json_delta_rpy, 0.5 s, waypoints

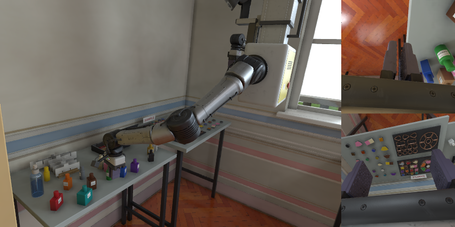R 280 -300 1441, 0 0 -100, 0 100 0, 94. L 445 592 942, 0 0 -100, 98 -18 0, 9. Base. Camera -221 1167 1476, 54 -80 -26, -82 -57 7

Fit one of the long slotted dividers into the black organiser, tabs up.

{"right": {"position": {"x": 0.6, "y": -0.3, "z": 0.6}, "rotation": {"roll": -0.1, "pitch": 0.0, "yaw": 0.0}}, "left": {"position": {"x": 1.4, "y": -1.2, "z": 0.0}, "rotation": {"roll": -0.1, "pitch": 0.0, "yaw": 0.0}}, "base": {"forward": 121.1, "left": 0.4, "turn_left": 1.0}}
